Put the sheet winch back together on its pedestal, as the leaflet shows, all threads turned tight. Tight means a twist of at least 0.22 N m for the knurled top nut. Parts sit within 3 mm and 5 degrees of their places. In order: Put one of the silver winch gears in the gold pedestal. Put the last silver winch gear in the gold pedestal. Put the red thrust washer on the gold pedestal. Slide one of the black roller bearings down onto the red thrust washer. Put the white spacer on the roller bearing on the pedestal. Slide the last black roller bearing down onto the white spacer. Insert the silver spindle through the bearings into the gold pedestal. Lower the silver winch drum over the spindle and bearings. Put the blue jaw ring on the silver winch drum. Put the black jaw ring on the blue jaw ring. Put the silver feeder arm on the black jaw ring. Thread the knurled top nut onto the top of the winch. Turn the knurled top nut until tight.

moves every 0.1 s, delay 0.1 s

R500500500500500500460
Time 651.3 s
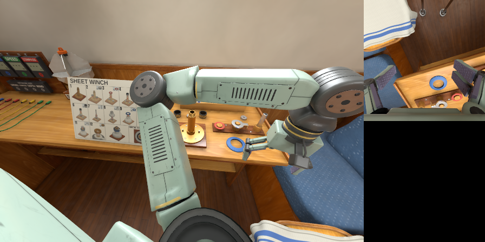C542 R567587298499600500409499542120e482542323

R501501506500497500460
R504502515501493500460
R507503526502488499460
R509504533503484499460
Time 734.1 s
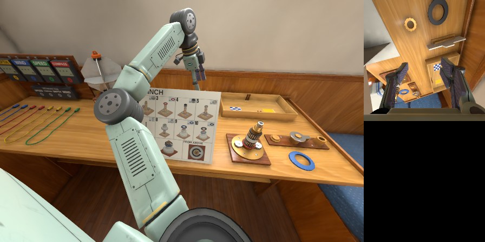C542 R522564391533594512529477593075e460550316

B508543500
B508544500
B508544500
B509545500
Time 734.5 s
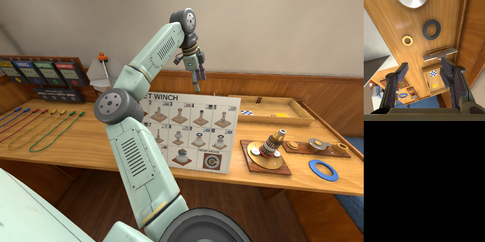C542 R522565391533594512529477593075e461550314

B509545501
B508545501
R500500500 B508543500
B508541500
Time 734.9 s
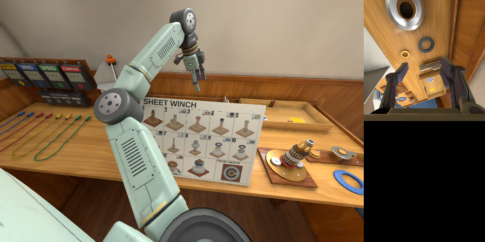C543 R522565391533594512529477593075e462550314

B507539500
B507537500
B506534500
B506530500
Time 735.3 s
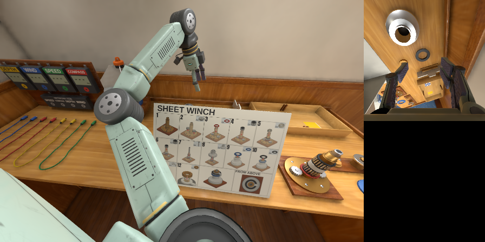C542 R522565391533594512529477593075e461550315

B505526500
B504523500
B503518500
B503513500
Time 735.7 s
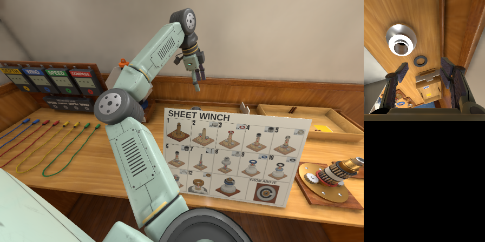C543 R522565391533594512529478593075e461550315

B502509500
hold
hold
hold
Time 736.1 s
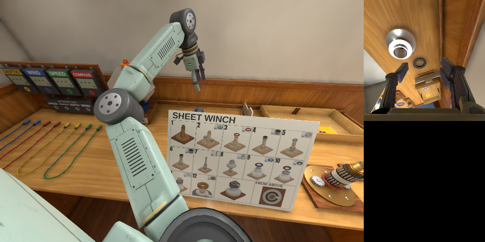C543 R522565391533594512529477593075e460550316

hold
hold
hold
hold
R500510489497501501500
